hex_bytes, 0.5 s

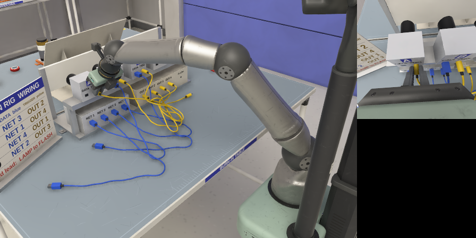R -299 577 1086, -45 80 41, 68 1 74, 13. Base. Camera 752, -1 54 84, 100 2 0

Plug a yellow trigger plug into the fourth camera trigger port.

7FA7FE7E67E6804800C6D800800800
